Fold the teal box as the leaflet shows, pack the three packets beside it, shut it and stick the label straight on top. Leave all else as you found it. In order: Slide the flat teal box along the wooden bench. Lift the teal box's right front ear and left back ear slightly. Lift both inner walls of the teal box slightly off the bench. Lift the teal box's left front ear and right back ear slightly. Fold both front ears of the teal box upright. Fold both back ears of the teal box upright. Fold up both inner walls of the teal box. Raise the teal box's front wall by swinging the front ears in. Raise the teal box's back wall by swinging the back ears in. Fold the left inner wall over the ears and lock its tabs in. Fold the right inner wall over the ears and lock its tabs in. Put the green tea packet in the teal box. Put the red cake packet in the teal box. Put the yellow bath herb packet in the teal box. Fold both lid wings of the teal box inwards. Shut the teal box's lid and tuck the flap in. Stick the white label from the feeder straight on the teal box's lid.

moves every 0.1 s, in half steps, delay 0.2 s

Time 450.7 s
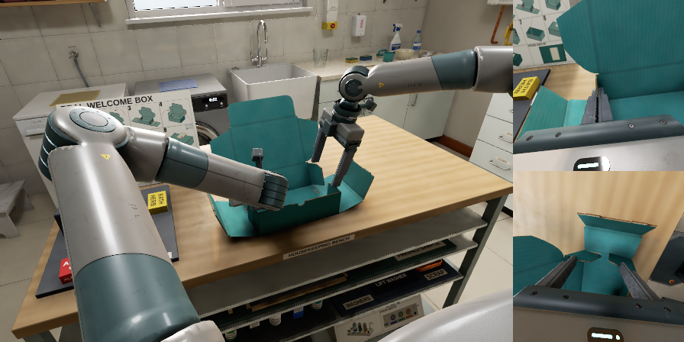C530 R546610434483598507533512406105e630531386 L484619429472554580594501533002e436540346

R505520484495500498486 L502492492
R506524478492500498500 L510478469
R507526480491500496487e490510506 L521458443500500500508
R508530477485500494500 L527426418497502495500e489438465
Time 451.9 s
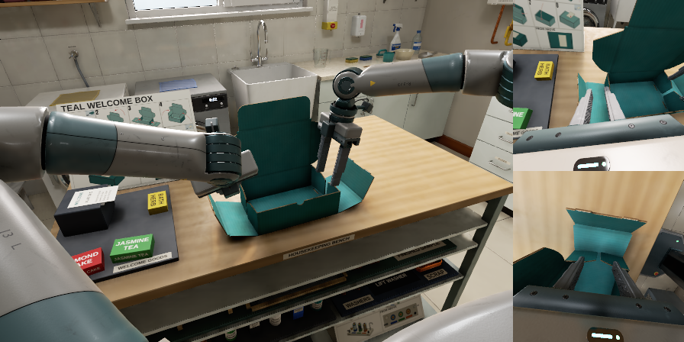C530 R547611430486599496533501406069e627533387 L475596401502572569592472527038e407526306

L423582456469518428500
L454596475475516439510
L479574491484510459500
L494538497
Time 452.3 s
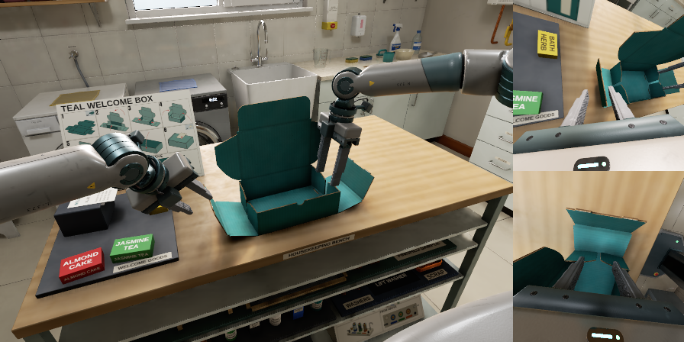C530 R547611430487599497533501406069e627533387 L460605392536576555579444526058e391546285

hold
hold
hold
hold
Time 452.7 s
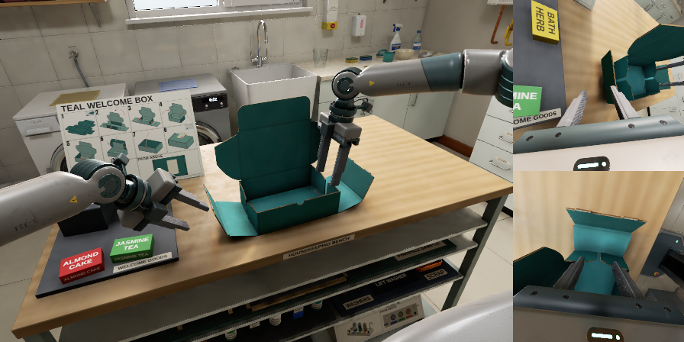C530 R547611430486599497533501405069e627533387 L459610392544574552574438526058e389551283

hold
hold
L504498503
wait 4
L494500506498502508500
